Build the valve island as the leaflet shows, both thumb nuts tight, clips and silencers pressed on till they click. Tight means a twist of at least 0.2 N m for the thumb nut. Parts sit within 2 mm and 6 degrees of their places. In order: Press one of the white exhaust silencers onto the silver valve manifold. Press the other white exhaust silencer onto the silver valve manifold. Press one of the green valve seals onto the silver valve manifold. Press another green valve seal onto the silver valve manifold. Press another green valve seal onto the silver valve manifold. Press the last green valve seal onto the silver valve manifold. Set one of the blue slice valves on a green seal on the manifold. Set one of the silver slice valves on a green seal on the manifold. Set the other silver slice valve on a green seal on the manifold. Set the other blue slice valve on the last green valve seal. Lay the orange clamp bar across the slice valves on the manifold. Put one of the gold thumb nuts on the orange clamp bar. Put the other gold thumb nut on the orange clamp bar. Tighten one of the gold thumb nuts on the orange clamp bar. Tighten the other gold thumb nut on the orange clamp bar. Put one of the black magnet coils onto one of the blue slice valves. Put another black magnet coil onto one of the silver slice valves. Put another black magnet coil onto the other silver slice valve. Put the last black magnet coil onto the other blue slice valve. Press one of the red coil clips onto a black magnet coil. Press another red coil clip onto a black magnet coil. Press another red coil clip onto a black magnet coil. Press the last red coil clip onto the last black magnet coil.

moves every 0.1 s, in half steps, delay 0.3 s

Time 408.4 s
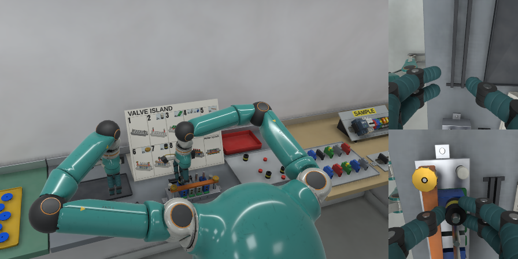C535 R501722487498600505464494593014t500484645i512514646m488516646e572659511 L443707457500600500465500594028t500523645i512478647m488477647e421662386

Rt500501500i500499500m500499500
Rt500498500i500501500m500501500
Rt500497500i500502500m500503500
Rt500497499i500504499m500504499
R500496500t500494500i500508500m500507500
R500480500i500507500m500504500
R503462504
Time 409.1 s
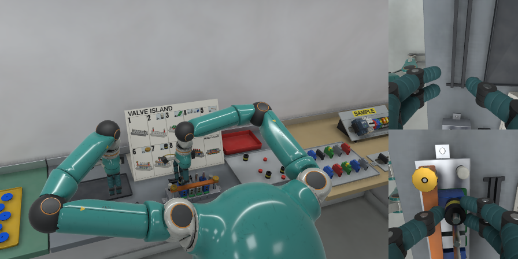C535 R501722486498600505464494593019t500481646i512516647m488519647e572659511 L443707457500600500465500594028t500523645i512478647m488477647e421662386

R518444513t500498500
R538438528
R563460549
R583494568e592496530
R593516575
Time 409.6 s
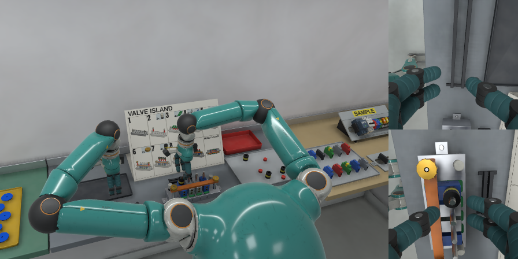C535 R503713488498600505464494593031t500476645i512524647m488523646e574655511 L443707457500600500465500594028t500523645i512478647m488477647e421662386

R594520576
R593524573498500499500
R594522576
R593522575
R593520573e593512492
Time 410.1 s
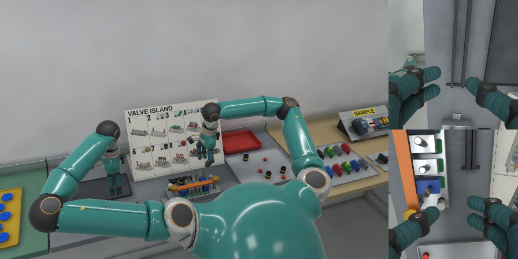C535 R526713507497600505464494593031t500475645i512524647m488523646e598655518 L443707457500600500465500594028t500523645i512478647m488477647e421661386

R594522576
R593520573
R593522575498500499500
R591522574
R584520568e557512479
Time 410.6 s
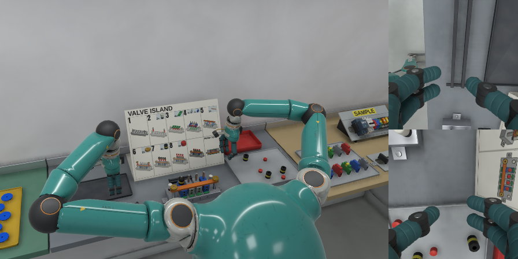C535 R551719528497600505464495593031t500475645i512524647m488523646e626661518 L443707457500600500465500594028t500523645i512478647m488477647e421661386

R574518559e543504481
R550520538
R525524521
R509516509
hold
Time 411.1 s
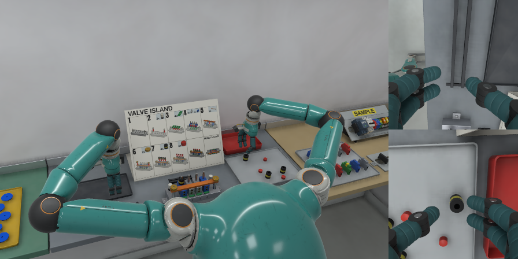C535 R574724546498600504464496593031t500475645i512524647m488523646e643665513 L443707457500600500465500594028t500523645i512478647m488477647e421661386

hold
hold
hold
R500512500
R498526499
R498536499
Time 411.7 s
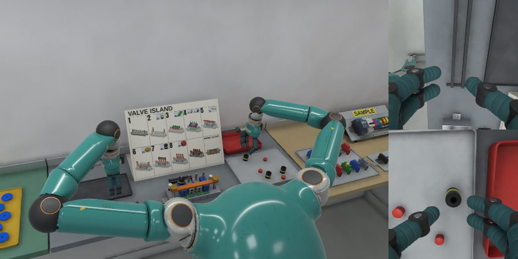C535 R576727548498600504464495593031t500475645i512524647m488523646e645666512 L443707457500600500465500594028t500523645i512478647m488477647e421661386

R500538500
R500532500
R500524500
R500512500
R500504500
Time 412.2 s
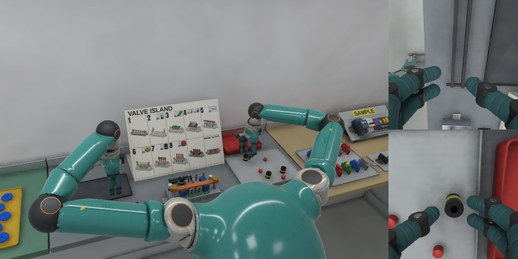C535 R575734548498600504464495593031t500475645i512524647m488523646e644669513 L443707457500600500465500594028t500523645i512478647m488477647e421661386

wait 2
R500502500t500504500i500495500m500496500
Rt500505500i500494500
R500502500t500505500i500494500m500496500
Rt500505500i500494500m500496500
Rt500505500i500494500m500496500
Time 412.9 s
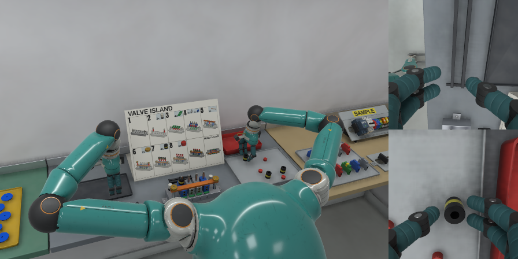C535 R575737548498600504464495593030t500476645i512523647m488523646e644670513 L443707457500600500465500594028t500523645i512478647m488477647e421661386

Rt500505500i500494500m500496500
Rt500501500i500498499m500499500
R500498500t500505498i500495498m500497499
R500484500t500510495i500492496m500493497
R500468500t500514494i500489496m500491497
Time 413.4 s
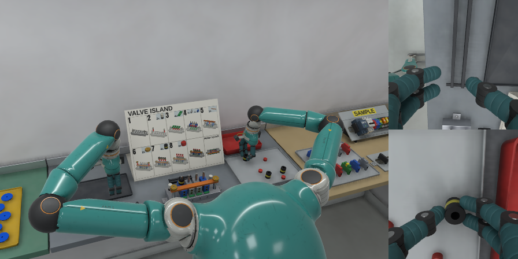C535 R575737548498600504464495593017t500483646i512515648m488517647e644670513 L443707457500600500465500594028t500523645i512478647m488477647e421661386

R500464500t500512495m500491497
R500470500t500512495m500491497
R500482500
hold
hold
